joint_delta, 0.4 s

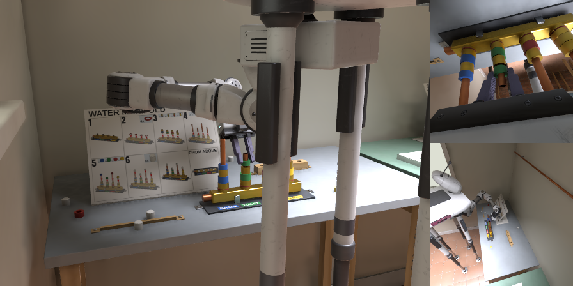R joints -27 95 93 128 57 94 107, 432 -171 952, -48 26 -84, -47 -88 0, 26. Torso joints 664. Base. Camera -281 757 1292, 65 -72 -24, -75 -66 -2

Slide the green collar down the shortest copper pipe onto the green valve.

R501498510501511493502519 B500500500
